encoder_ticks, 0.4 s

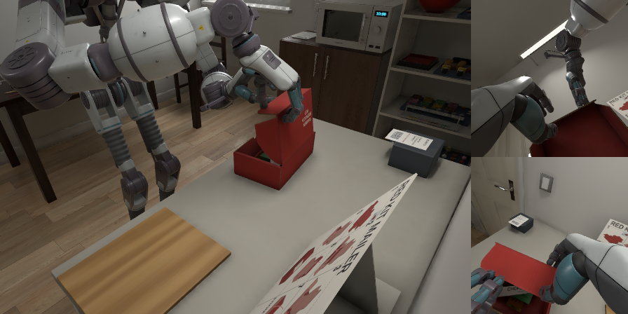R joints 85 31 -60 89 61 -76 47, 810 -32 221, -19 25 -95, 97 17 -15, 51, tips 22 22 153, 30 93 154, 6 93 155. L joints 32 23 -41 112 -83 -47 93, 728 58 212, 98 3 -19, -19 -2 -98, 27, tips 21 -34 153, 30 -82 154, 6 -82 154. Torso joints 517. Base. Camera 1246 -659 565, -57 61 -54, 74 67 -2
3017,2403,1360,3065,2746,1187,2581,51,22,22,153,30,93,154,6,93,155,2410,2307,1585,3321,1103,1513,3103,27,21,-34,153,30,-82,154,6,-82,154,517,0,0,2048

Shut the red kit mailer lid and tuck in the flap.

3018,2404,1358,3070,2738,1187,2585,47,22,25,153,30,93,154,5,93,154,2407,2422,1645,3447,1524,1496,2907,27,22,-34,153,30,-81,154,6,-82,154,517,0,0,2048
